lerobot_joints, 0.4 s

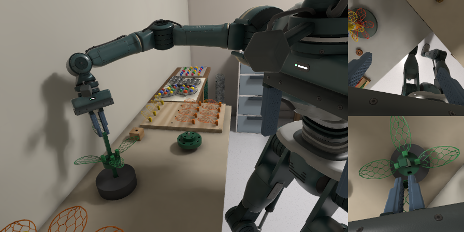R joints 96 35 -105 60 119 -81 94, 575 -228 178, -10 30 -95, 96 29 -1, 10. L joints -10 133 32 127 134 -78 48, 312 237 344, 0 0 -100, -1 -100 0, 110. Torso joints 435. Base. Camera 512 404 518, -23 -86 -46, -95 30 -9
{"right_j1.pos": 95.8, "right_j2.pos": 34.8, "right_j3.pos": -105.1, "right_j4.pos": 59.5, "right_j5.pos": 118.7, "right_j6.pos": -81.3, "right_j7.pos": 93.9, "right_grip.pos": 9, "left_j1.pos": -10.0, "left_j2.pos": 132.8, "left_j3.pos": 32.3, "left_j4.pos": 127.2, "left_j5.pos": 133.9, "left_j6.pos": -77.5, "left_j7.pos": 48.2, "left_grip.pos": 100, "t1.pos": 434.6, "forward.pos": 0.0, "left.pos": 0.0, "turn_left.pos": 0.0}

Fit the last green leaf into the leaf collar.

{"right_j1.pos": 92.4, "right_j2.pos": 33.6, "right_j3.pos": -104.6, "right_j4.pos": 58.8, "right_j5.pos": 117.3, "right_j6.pos": -78.2, "right_j7.pos": 93.6, "right_grip.pos": 7, "left_j1.pos": -10.0, "left_j2.pos": 132.7, "left_j3.pos": 32.3, "left_j4.pos": 127.1, "left_j5.pos": 134.0, "left_j6.pos": -77.6, "left_j7.pos": 48.1, "left_grip.pos": 100, "t1.pos": 434.7, "forward.pos": -0.3, "left.pos": -0.1, "turn_left.pos": 0.0}
